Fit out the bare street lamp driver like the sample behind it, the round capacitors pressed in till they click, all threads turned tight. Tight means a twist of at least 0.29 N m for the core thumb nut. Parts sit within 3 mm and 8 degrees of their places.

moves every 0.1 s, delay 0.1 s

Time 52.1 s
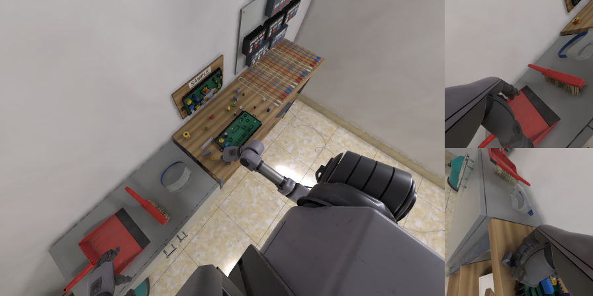C569 R509705314498598517400500493012t515533624i522560625m505560625r489540566l473537559e588647251 L404672197491600498563504423096t515512623i526395624m505394625r484394622l460398603e467619110

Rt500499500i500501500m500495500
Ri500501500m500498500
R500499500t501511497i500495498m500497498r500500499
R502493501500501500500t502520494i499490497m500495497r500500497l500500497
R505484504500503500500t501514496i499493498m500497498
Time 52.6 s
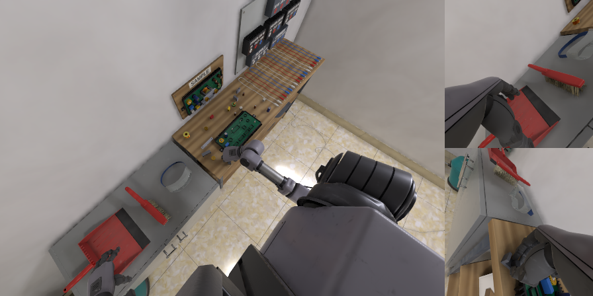C569 R509705314499598517400500493008t515535624i521559625m505557625r489540565l473537559e588647251 L404672197491600498563504423096t515512623i526395624m505394625r484394622l460398603e467619110

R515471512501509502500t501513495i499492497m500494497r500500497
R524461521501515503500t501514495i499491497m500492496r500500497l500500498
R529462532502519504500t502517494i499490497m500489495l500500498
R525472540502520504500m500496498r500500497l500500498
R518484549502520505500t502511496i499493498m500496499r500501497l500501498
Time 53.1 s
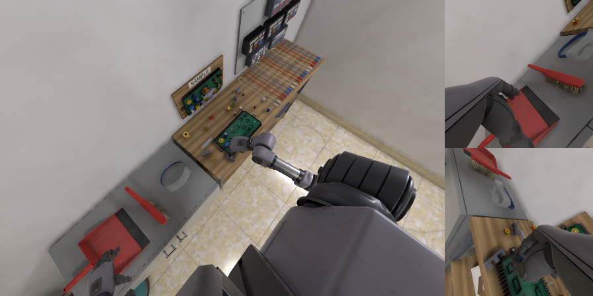C569 R519689324498598519401495515000t515545621i521554624m505551622r489540561l473537555e603640260 L404672197491600499563504423096t515512623i526395624m505394625r484394622l460398603e467619110

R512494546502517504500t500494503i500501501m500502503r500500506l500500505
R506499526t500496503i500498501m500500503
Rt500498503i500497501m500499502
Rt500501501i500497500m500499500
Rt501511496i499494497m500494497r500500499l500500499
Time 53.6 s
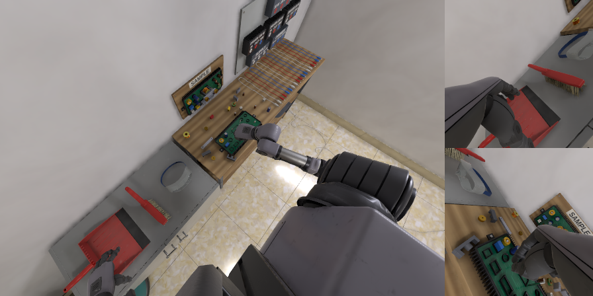C569 R523686338498598521406491533000t515541625i521553626m505552625r489540566l473537559e612632274 L404672197491600498563504423096t515512623i526395624m505394625r484394622l460398603e467619110

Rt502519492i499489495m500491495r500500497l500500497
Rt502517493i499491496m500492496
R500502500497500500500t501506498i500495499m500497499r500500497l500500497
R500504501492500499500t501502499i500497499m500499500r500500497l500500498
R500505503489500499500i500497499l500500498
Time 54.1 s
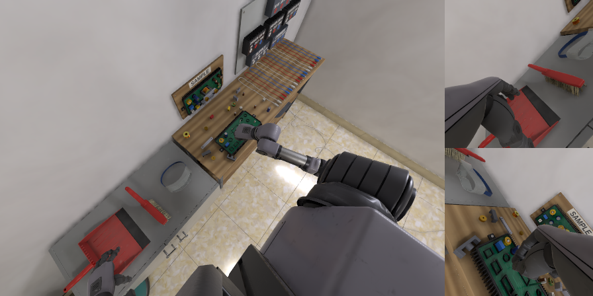C569 R523687338498598518406492533000t515543624i521552626m505549624r489540563l473537556e612632274 L404672197491600498563504423096t515512623i526395624m505394625r484394622l460398603e467619110

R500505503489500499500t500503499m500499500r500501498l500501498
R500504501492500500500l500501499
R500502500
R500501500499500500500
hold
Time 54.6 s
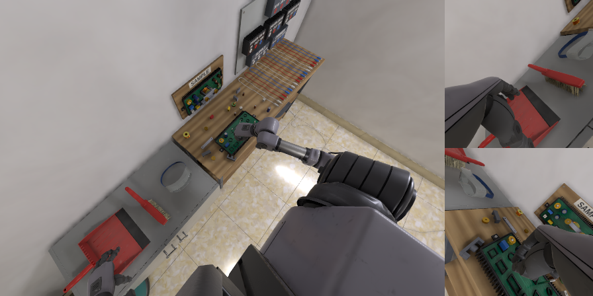C569 R523689338499600505406497534000t515542624i521552625m505550625r488541560l473538554e612630282 L404672197491600498563504423096t515512623i526395624m505394625r484394622l460398603e467619110

hold
Rt500501500i500503501m500498499
Rt500486503i502518504m500492489r500500501l500500501
Rt498468503i503536503m500487471r500500502l500500502
Rt498461501i504540500m500493457r500499504l500500503
Rt501460497i504535496m500501464r500499505l500499504
Rt502472496i502521496
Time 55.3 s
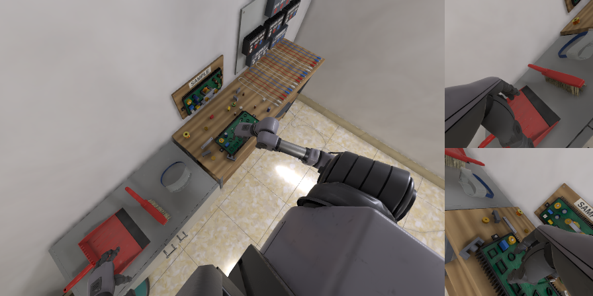C569 R523689338499600505406498534030t513516628i524584629m505537597r489541562l473538556e612630282 L404672197491600498563504423096t515512623i526395624m505394625r484394622l460398603e467619110

hold
Rm500502497l500500501
Rm500502497
hold
hold
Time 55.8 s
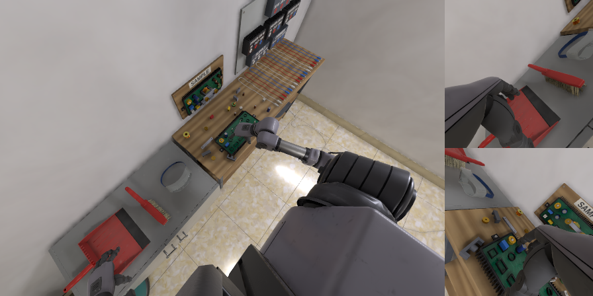C569 R523689338499600505406498534070t515488623i526603625m505543575r489540566l473537559e612630282 L404672197491600498563504423096t515512623i526395624m505394625r484394622l460398603e467619110

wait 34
R498502496500501500500t500508501i500498500
R495504491499502500500t500511501i500494500
R492507485499504500500t500513501i499491500
R491508483499504500500t499512500i499492499
R491509481498504500500t499507500i499492499
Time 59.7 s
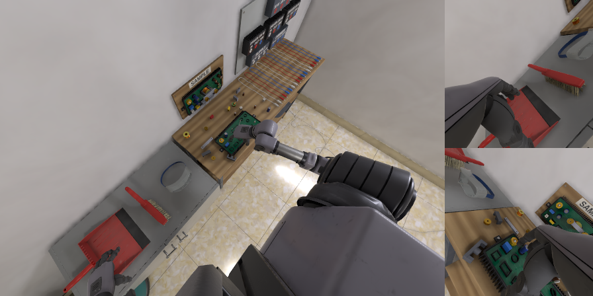C569 R521690335499600504407498537057t515498624i525596626m505544574r489540566l473538559e608635276 L404672197491600498563504423096t515512623i526395624m505394625r484394622l460398603e467619110

R491509482498505500500t500505500i500496500
R491509482498505500500i500499500
R491509481499504500500i500497500
R491510482499504500500
R491510483498504500500
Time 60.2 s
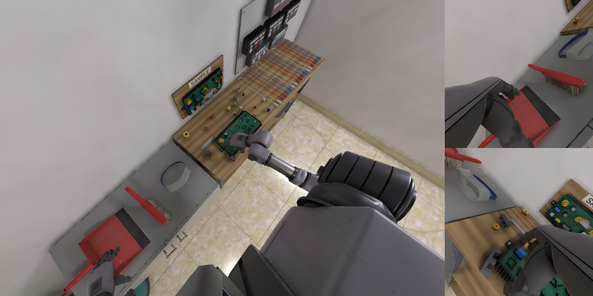C569 R517695325500600502410499544045t515506624i524589626m505544574r489540566l473538559e598643260 L404672197491600498563504423096t515512623i526395624m505394625r484394622l460398603e467619110

R493510488499503500500
R496509492
R499506496500501500500
hold
R500500501
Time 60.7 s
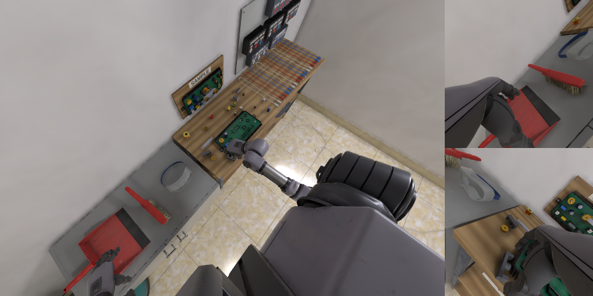C569 R514700319500600500412500548044t515507624i524586625m505544574r489540566l473538559e591645250 L404672197491600498563504423096t515512623i526395624m505394625r484394622l460398603e467619110

hold
hold
R500499500
hold
R500500500
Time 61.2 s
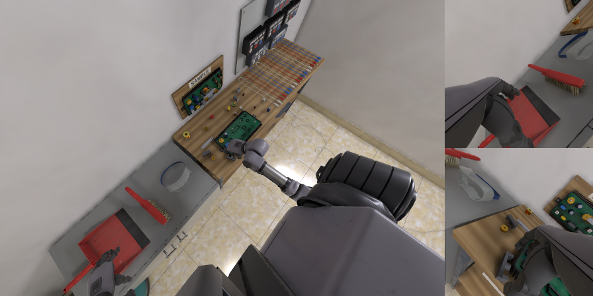C569 R514699320500600500413500549044t515507624i524586625m505544574r489540566l473538559e591645251 L404672197491600498563504423096t515512623i526395624m505394625r484394622l460398603e467619110

R500502500
hold
hold
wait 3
R499500499
hold
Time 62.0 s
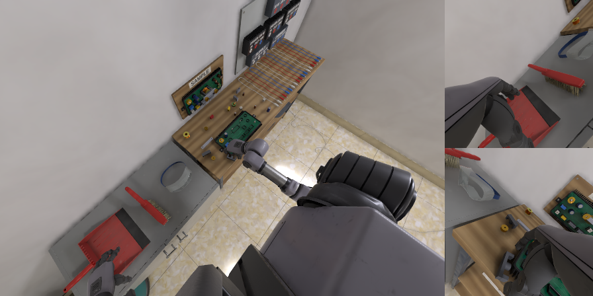C569 R514700320500600500413500549044t515507624i524586625m505544574r489540566l473538559e591645251 L404672197491600498563504423096t515512623i526395624m505394625r484394622l460398603e467619110

hold
hold
R499508498t500501500i500497500
R498516495t500504500i500494500
R498518495
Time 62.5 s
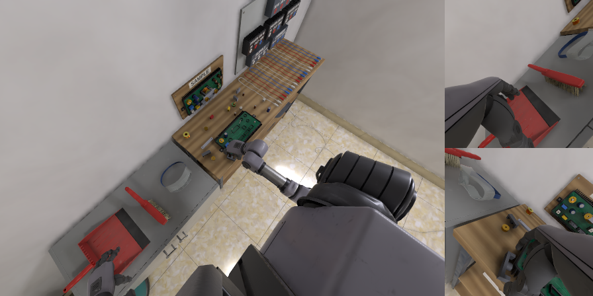C569 R513702319500600500413500549043t515507624i524585625m505544574r489540566l473538559e590646250 L404672197491600499563504423096t515512623i526395624m505394625r484394622l460398603e467619110

R499513497500499500500t500504500i500495500
R500507499t500503500i500495500
Rt500503500i500495500
Rt500503500i500495500
Rt500499500i500499500
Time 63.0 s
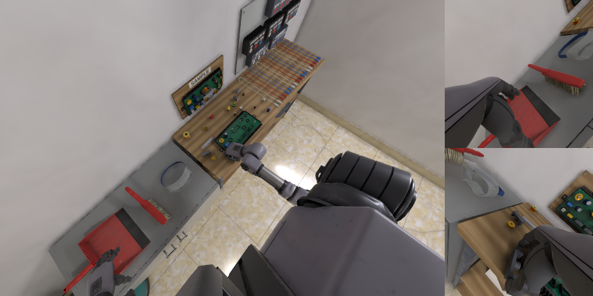C569 R513707318500600500412500548034t515512624i523578625m505544574r489540566l473538559e588646248 L404672197491600498563504423096t515512623i526395624m505394625r484394622l460398603e467619110

R500500500t500505500i499494500m500500499r500500499l500500499
Rt501511499i499489498m500500497r500500497l500500497
Rt501515499i499487498
Rm500500497r500500497
Rt502517498i499486497m500500497r500500497l500500498
R500499500t502516498m500500497l500500498
R500496501m500500497r500500497l500500498
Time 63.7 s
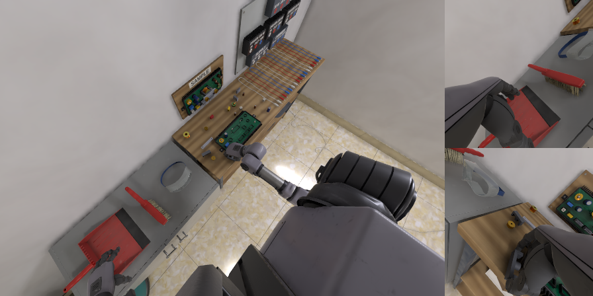C569 R513707318500600500412500548032t514513624i523576625m505544570r489540562l473538556e588646248 L404672197491600498563504423096t515512623i526395624m505394625r484394622l460398603e467619110

R498492501500497500500i499485497m500500497r500501497l500500498
R491490498500487500500
R483491494500477500500m500500497r500501498l500501498
R476493491500470501500
R476497491500469502500t503515498m500500497r500501498l500501498
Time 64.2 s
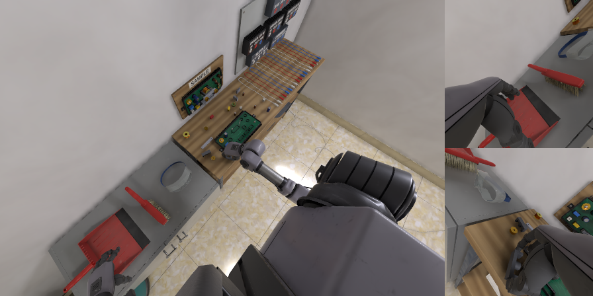C569 R509703316500600500405500532032t514513624i523576625m505544566r488541558l473538553e587647252 L404672197491600498563504423096t515512623i526395624m505394625r484394622l460398603e467619110

R482501493500477501500
R490504496500487501500
Rm500501499r500501499l500501499
hold
hold
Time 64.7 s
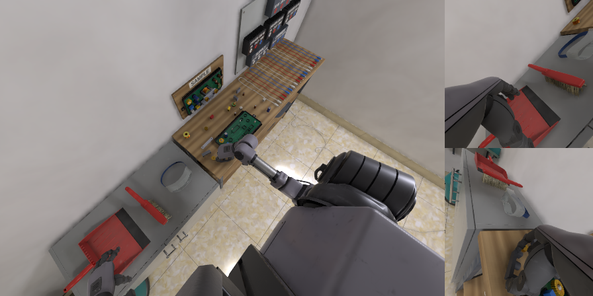C569 R502704313498600500400498498032t515513624i523576625m505544563r488542556l473539551e581649258 L404672197491600498563504423096t515512623i526395624m505394625r484394622l460398603e467619110

R499503500
R499507499
R500507500
R500505500
R500503501
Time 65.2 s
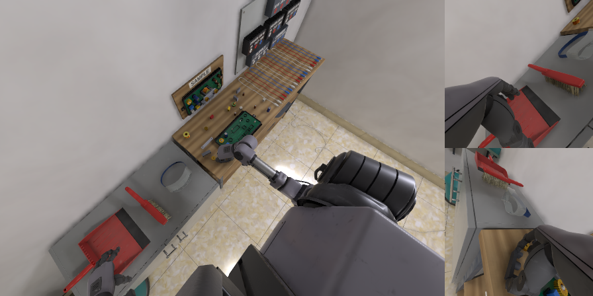C569 R501706313498600500400498498033t515513624i523576625m505545563r488543555l472540551e581649257 L404672197491600498563504423096t515512623i526395624m505394625r484394622l460398603e467619110

R500503500
hold
hold
R500500500t502512499i499489498l500501500
R500499500t501504500i500496500l500501500
Rt500499500i500501500l500499500
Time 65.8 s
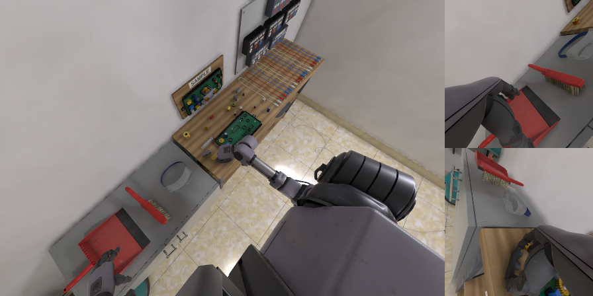C569 R501707313498600500400498498033t515513624i523576625m505545563r488543555l472540551e581649257 L404672197491600498563504423096t515512623i526395624m505394625r484394622l460398603e467619110

R500499500l500499500
R500498500t500499500
R500497500t500499500i500501500
R500494501498499499500t500497500i500503500
R499490503494499497500t500494500i501508500m500499503r500499503l500499502
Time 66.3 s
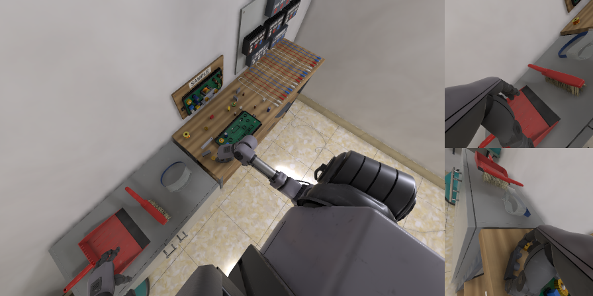C569 R501706313498600500400498498036t515511624i523578626m505545563r488543555l472539551e581649257 L404672197491600498563504423096t515512623i526395624m505394625r484394622l460398603e467619110

R497489508483498492500m500499506r500499505l500499504
R495490513471497487500t500498500r500499506l500499506
R495491517465496483500m500500506r500499505l500500506
R495493516465495482500m500500506r500499505l500499505
R497498509473496486500r500499504
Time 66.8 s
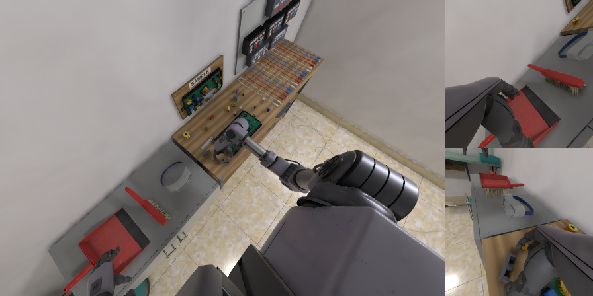C569 R501701317519590460402516490044t515506624i524586626m505544570r489541562l473538557e572649278 L404672197491600499563505423096t515512623i526395624m505394625r484394622l460398603e467619110

R498501503484498492500m500500503r500499503
R501503499493499497500
R501502499498500499500
hold
hold
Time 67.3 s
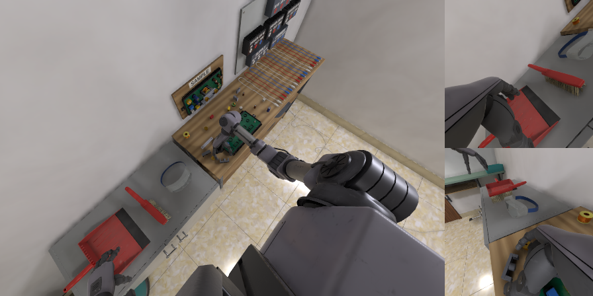C569 R500700318529577443404524483043t515506624i524586626m505544574r489540566l473537559e560646290 L404672197491600498563504423096t515512623i526395624m505394625r484394622l460398603e467619110

R501508495i500498500
R503515491500499500500t500504500i499495500
R503515491
R502511494i499495500
R501506497t500503500i499495500
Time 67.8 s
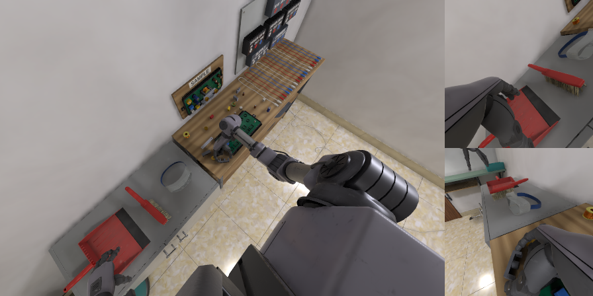C569 R501705315530577444405524482038t515510624i524582626m505544574r489540566l473537559e559647288 L404672197491600498563504423096t515512623i526395624m505394625r484394622l460398603e467619110

R500502498t500503500i499495500
Rt500503500i499495500
Rt501500500i500499500
Rt501505500i500494499m500500499r500500499l500500499
Rt501512499i499489498m500500497r500500497l500500498
Rt501515499i499487498l500500497
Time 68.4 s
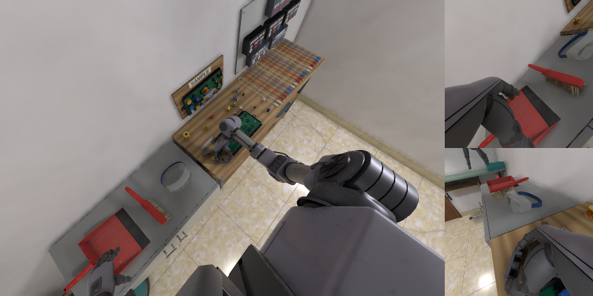C569 R502706314530577444405524482035t515511624i523577626m505544574r489540566l473537559e559648287 L404672197491600498563504423096t515512623i526395624m505394625r484394622l460398603e467619110

Rm500500497r500500497
Rt501516498i499486497m500500497r500500497l500500498
Ri499485497m500500497l500500498
R499496502501499500500m500500497r500500497l500500498
R499492504505498501500
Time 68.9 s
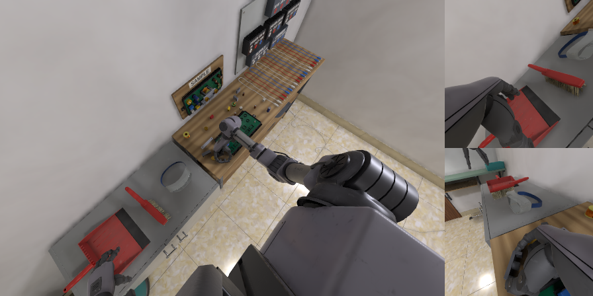C569 R502706314530577444405524482032t515513624i523576625m505544569r489540561l473537556e559648287 L404672197491600498563504423096t515512623i526395624m505394625r484394622l460398603e467619110

R500491502515493505500t500514498i499485497m500500497r500501497l500501498
R502492496524488509500t502514498m500500497l500501498
R502494491531485512500
R502495490534484515500t503515498m500501498r500501498l500501498
R503496490535483517500
